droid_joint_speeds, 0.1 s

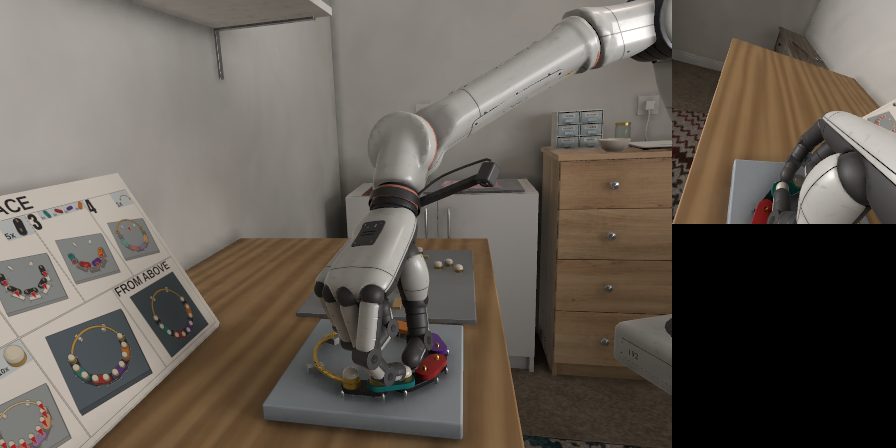R joints 0 20 96 29 55 -76, 663 138 41, -12 16 -98, 78 63 0, 2, tips 24 49 155, 26 81 157, 9 64 89, -14 61 80, -31 59 73. Torso joints 343. Base. Camera 812 626 334, -17 -96 -22, -98 18 -6

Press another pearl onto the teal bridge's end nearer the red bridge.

[0.00, -0.01, -0.01, -0.02, 0.02, 0.01, 1.00, -0.010, -0.060, 0.020, -0.010, 0.050, 0.030, 0.000, 0.000, 0.000, 0.000, 0.000, 0.000, 0.000, 0.000, 0.000, 0.000, 0.000, 0.000, 0.00]
